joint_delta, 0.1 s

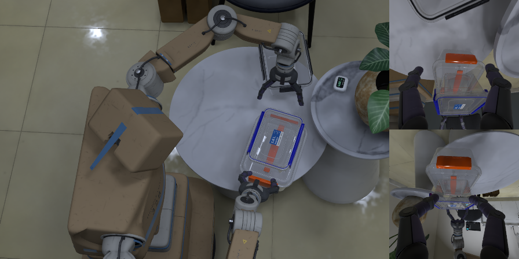R joints 90 13 -87 101 -47 -17 3, 422 90 220, 20 68 -71, -96 27 0, 61, tips 0 -39 146, 0 38 146. L joints 112 47 -116 65 -72 31 -77, 480 397 184, -1 -30 -95, 99 -13 3, 126, tips 0 72 146, 0 -73 147. Torso joints 228. Camera 368 -532 1945, -9 41 -91, 99 8 -6

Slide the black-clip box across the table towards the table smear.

R523516518530473512531501i500500500 L536515496576471420586500t500504499i500499500
